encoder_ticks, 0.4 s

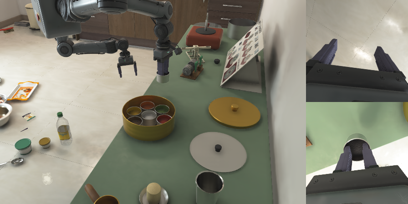R joints -12 109 -1 118 -69 10 5, 353 -483 782, 0 0 -100, -89 -45 0, 30. L joints -3 -6 -27 97 3 -91 87, 386 3 536, 5 -16 -99, -89 44 -12, 94. Torso joints 219. Base. Camera -236 -1408 1352, 41 72 -56, 87 -50 0
1907,3290,2034,3385,1266,2160,2099,30,2015,1979,1738,3155,2079,1014,3039,94,219,0,0,2048

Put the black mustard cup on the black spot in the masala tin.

2194,3379,1709,3388,1316,2234,2034,33,2015,1979,1737,3158,2079,1011,3039,94,218,0,0,2048
